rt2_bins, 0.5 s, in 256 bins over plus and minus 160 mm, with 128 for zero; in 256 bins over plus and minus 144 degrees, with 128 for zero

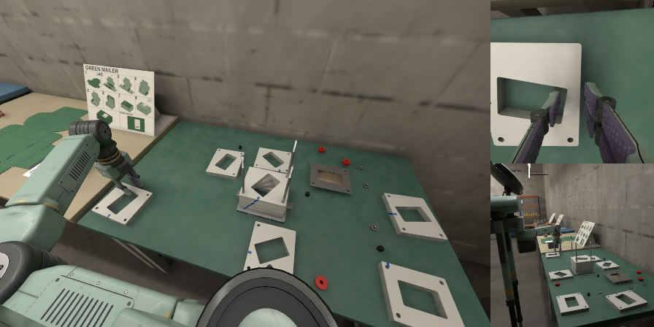R 501 547 35, 0 1 -100, 100 -6 0, 32. Base. Camera 234 23 570, 67 20 -71, 28 -96 0

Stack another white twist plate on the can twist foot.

0 129 127 117 128 128 128 187 128 128 128
